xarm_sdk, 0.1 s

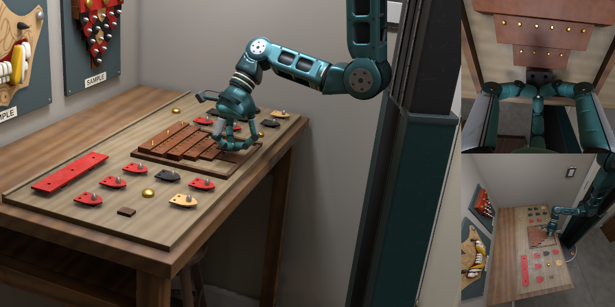R 298 -44 42, 0 1 -100, -73 -68 -1, 7, tips 0 -12 136, 11 6 136, -10 6 136. Base. Camera 329 1295 601, -2 -92 -39, -100 -1 7
arm.set_servo_cartesian([297.8, -44.1, 42.1, -179.5, 0.2, -47.1])
arm.set_gripper_position(40)
arm.move_thumb(0.0, -11.6, 135.6)
arm.move_index(10.6, 6.1, 135.8)
arm.move_middle(-9.9, 5.7, 135.7)
base.move(0.0, 0.0, 0.0)

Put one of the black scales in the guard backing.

arm.set_servo_cartesian([298.0, -44.6, 35.3, -179.9, 0.1, -47.1])
arm.set_gripper_position(0)
arm.move_thumb(0.0, -7.6, 133.6)
arm.move_index(3.6, 3.1, 131.3)
arm.move_middle(-3.9, 2.7, 131.6)
